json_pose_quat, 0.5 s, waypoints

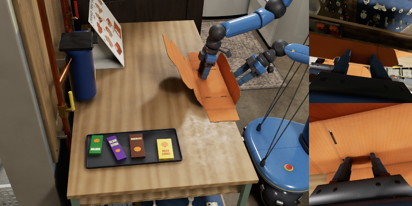R 575 -64 797, 20 0 -98, 0 100 0, 51. L 441 56 842, 73 0 -68, 0 100 0, 52. Base. Camera 992 1335 1822, -10 -76 -65, -99 12 1
{"right": {"position": [0.575, -0.064, 0.797], "rotation": [0.100, -0.001, 0.995, 0.000], "gripper": 0.051}, "left": {"position": [0.441, 0.056, 0.842], "rotation": [0.399, 0.002, 0.917, -0.001], "gripper": 0.052}, "base": [0.000, 0.000, 0.000]}

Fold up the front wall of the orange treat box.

{"right": {"position": [0.573, -0.065, 0.786], "rotation": [0.096, -0.003, 0.995, 0.001], "gripper": 0.052}, "left": {"position": [0.508, 0.056, 0.836], "rotation": [0.358, 0.000, 0.934, -0.001]}}
